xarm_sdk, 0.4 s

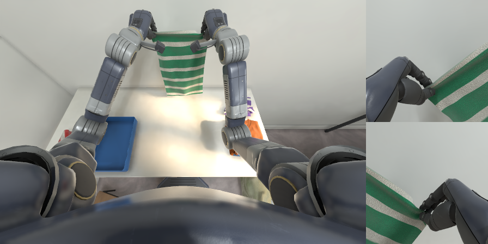R 669 -89 473, 72 13 -68, 67 12 73, 0, tips 15 35 124, 22 49 125, 4 49 127, -13 47 121, -28 49 109. L 669 123 471, 72 -13 -68, -67 12 -73, 0, tips 18 -39 125, 21 -50 126, 9 -53 128, -13 -47 122, -27 -49 110. Base. Head 0 62. Camera 99 0 746, 47 0 -88, 0 -100 0
right.set_servo_cartesian([669.2, -89.0, 472.9, 132.9, 0.1, 100.2])
right.set_gripper_position(0)
right.move_thumb(14.8, 35.0, 123.8)
right.move_index(21.5, 49.5, 125.4)
right.move_middle(4.3, 49.3, 126.8)
right.move_ring(-12.9, 47.0, 121.2)
right.move_little(-27.7, 48.9, 109.3)
left.set_servo_cartesian([668.9, 122.5, 470.9, -132.9, -0.1, -99.9])
left.set_gripper_position(0)
left.move_thumb(17.6, -39.1, 124.8)
left.move_index(21.3, -50.2, 125.6)
left.move_middle(9.2, -53.3, 127.5)
left.move_ring(-12.6, -46.9, 121.7)
left.move_little(-27.3, -48.9, 109.5)
base.move(0.0, 0.0, 0.0)
head.move(-0.1, 61.9)

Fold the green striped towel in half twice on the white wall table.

right.set_servo_cartesian([669.2, -89.5, 473.0, 132.9, 0.1, 100.2])
right.move_thumb(19.9, 71.5, 105.2)
right.move_index(18.3, 27.2, 113.9)
right.move_middle(5.2, 36.6, 119.3)
right.move_ring(-12.8, 47.3, 121.6)
right.move_little(-27.6, 49.2, 109.2)
left.set_servo_cartesian([668.9, 122.8, 471.0, -132.9, -0.1, -99.9])
left.set_gripper_position(5)
left.move_thumb(20.8, -78.0, 103.4)
left.move_index(18.5, -27.1, 114.4)
left.move_middle(4.6, -38.2, 119.2)
left.move_little(-27.2, -48.9, 109.5)
